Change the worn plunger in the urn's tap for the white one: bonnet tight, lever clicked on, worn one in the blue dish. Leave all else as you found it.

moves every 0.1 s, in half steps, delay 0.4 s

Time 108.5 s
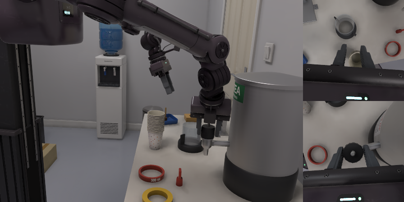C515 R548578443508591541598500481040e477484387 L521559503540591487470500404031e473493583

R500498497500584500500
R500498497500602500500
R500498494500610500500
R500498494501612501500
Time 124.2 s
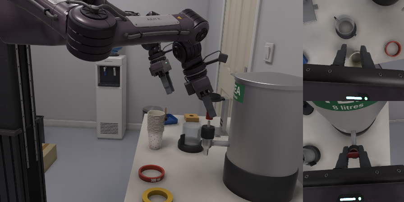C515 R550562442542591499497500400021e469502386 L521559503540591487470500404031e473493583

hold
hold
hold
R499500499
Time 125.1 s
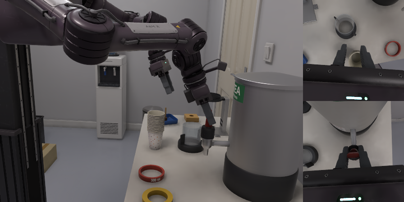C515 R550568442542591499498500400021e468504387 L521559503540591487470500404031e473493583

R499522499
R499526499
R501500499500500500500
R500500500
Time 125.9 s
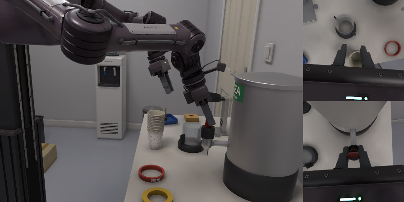C515 R550568442543590499497500400021e468504387 L521559503540591487470500404031e473493583

R499496501501500501500
R499494501
R499492501
hold
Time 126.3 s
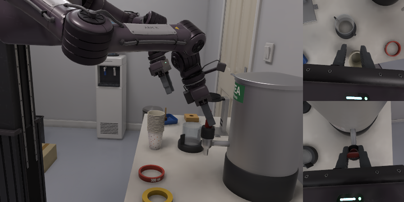C515 R550568442543590499497500400021e468504386 L521559503540591488470500404031e473493583

hold
R497498500500500500500
hold
hold
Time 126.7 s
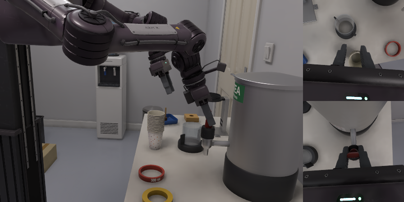C515 R550568442543590499497500400021e468504386 L521559503540591488470500404031e473493583

hold
hold
hold
hold
hold
R497498500500500500529
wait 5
R496496498
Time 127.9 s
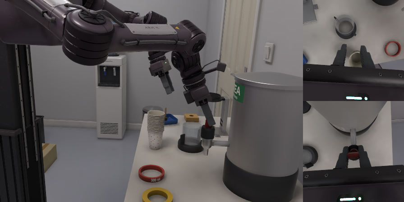C515 R550568442543590499497500400021e468504386 L521559503540591488470500404031e473493583

R490482498
R484462498
R472444496
R458436493e503474480
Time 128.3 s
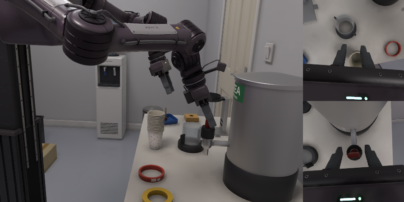C515 R550568442543590499497500400050e468504386 L521559503540591487470500404031e473493583

R443446480e498456460
R433458467e490446446
R432470463e483448444
R441480467e481454451
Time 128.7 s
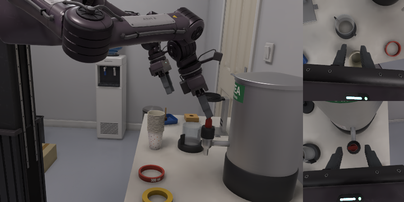C515 R546561441543590499497500400050e468503385 L521559503540591487470500404031e473493583

R457488478e487466469
R472492485500500503500e492480483
R486496494e497492494
hold
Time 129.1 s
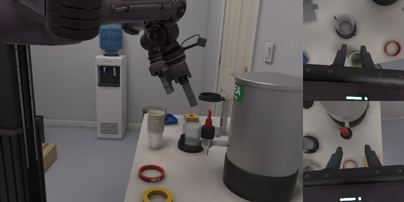C515 R532550435544590499497500400050e466492373 L521559503540591487470500404031e473493583

hold
hold
hold
hold
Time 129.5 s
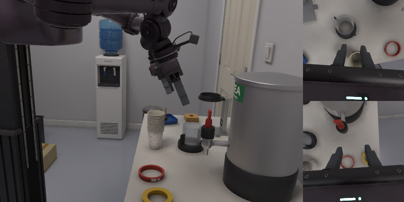C515 R527549432543590499497500400050e463487368 L521559503540591488470500404031e473493583

hold
hold
hold
hold
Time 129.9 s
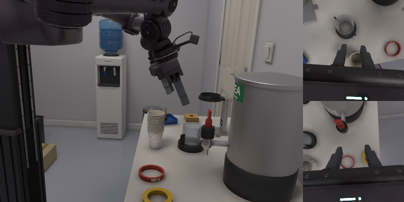C515 R527549432542591499497500400050e463487368 L521559503540591487470500404031e473493583

hold
hold
hold
hold
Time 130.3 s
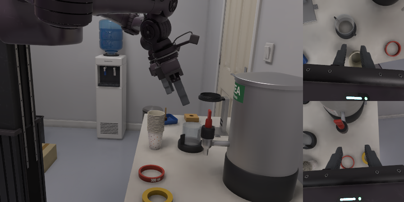C515 R527549432542591499497500400050e463487368 L521559503540591488470500404031e473493583

done
